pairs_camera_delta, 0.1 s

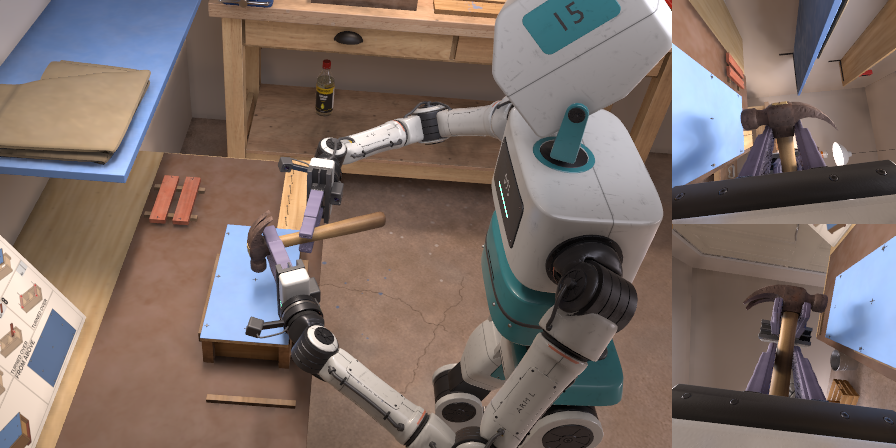R -55 28 1359, -16 67 -73, -5 73 68, 26. L -122 31 1354, -34 -66 67, 2 -72 -70, 31. Base. Camera 1974, 6 -75 -66

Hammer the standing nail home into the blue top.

R: position x=+1 y=-1 z=-1 rotation rx=-0.4 ry=-0.5 rz=+0.5 grip=+16 | L: position x=-1 y=+1 z=-1 rotation rx=-0.1 ry=-0.3 rz=+0.0 grip=-31 | base forward=+0 left=+0 turn_left=+0.0
